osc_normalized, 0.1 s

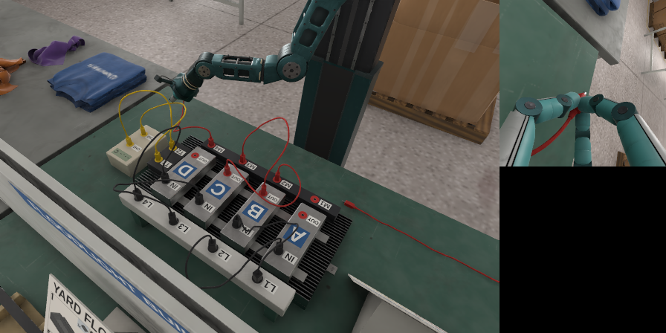R 217 -485 85, -38 -67 -63, -91 14 39, 3, tips 0 -12 151, 2 1 150, -12 7 151. Base. Camera 902 279 769, -57 -36 -74, -56 83 3

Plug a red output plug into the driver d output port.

[-0.003, 0.066, 0.103, 0.016, -0.014, 0.081, 0.73, 0.000, 0.019, -0.019, -0.019, -0.012, -0.025, 0.019, -0.013, -0.025, 0.000, 0.000, 0.000]
